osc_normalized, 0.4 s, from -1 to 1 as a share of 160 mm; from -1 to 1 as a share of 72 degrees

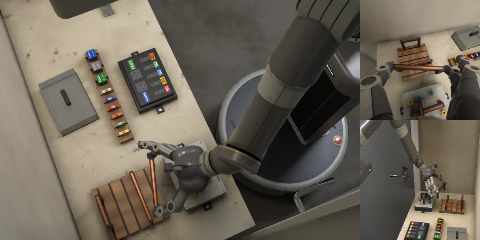R 659 143 163, 68 -21 -71, -30 -95 -1, 124, tips 0 -77 176, 30 96 176, 0 70 178, -30 97 176. Camera 691 348 1256, -13 -29 -95, -91 41 0

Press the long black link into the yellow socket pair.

[-0.527, 0.016, -0.037, 0.004, -0.002, -0.125, -0.43, 0.000, 0.000, 0.000, 0.000, 0.000, 0.000, 0.000, 0.000, 0.000, 0.000, 0.000, 0.000]
